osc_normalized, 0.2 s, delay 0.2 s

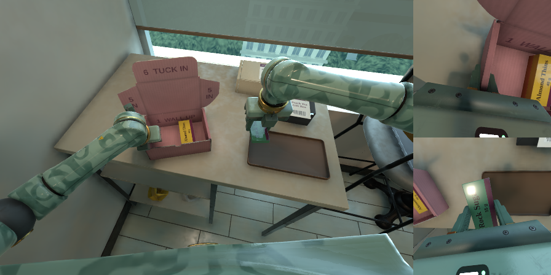R 457 -190 132, 17 -1 -98, -6 -100 0, 52. L 503 176 28, 46 4 -89, 10 -99 0, 9. Base. Camera 114 -5 581, 57 -4 -82, -7 -100 0

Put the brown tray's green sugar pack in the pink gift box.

[0.094, 0.339, -0.011, -0.011, 0.013, 0.071, 0.09, 0.000, 0.000, 0.000, 0.000, 0.000, 0.000, 0.91, 0.000, 0.000, 0.000]
